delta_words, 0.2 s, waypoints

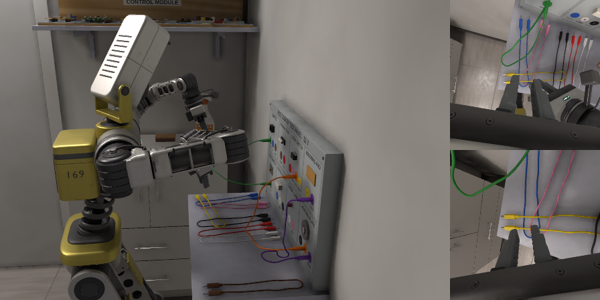R -69 586 1340, 17 90 40, 51 27 -82, 20. L -60 435 1419, 36 93 -11, 10 -16 -98, 20. Base. Camera 685, 0 32 95, 100 -1 0

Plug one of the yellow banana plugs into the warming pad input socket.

R left 12 down 9 away 9 tipaway 2 ccw 13 tipright 5 L right 1 down 13 near 6 tipaway 2 B500500500
